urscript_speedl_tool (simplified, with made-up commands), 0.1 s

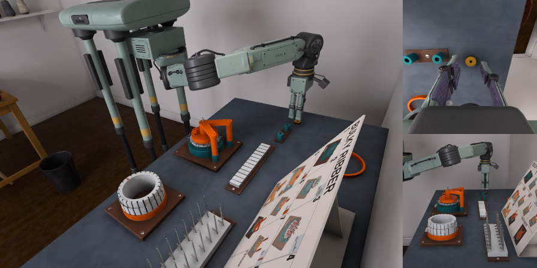R 314 464 784, -1 100 0, 64 1 77, 40. Base. Camera 516, -6 55 83, 99 11 0

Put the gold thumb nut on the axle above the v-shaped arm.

speedl(in_tool([-0.002, 0.006, 0.011, 0.00, 0.00, 0.00]), a=5)
rq_move(170)
set_base([0.000, 0.000, 0.00])
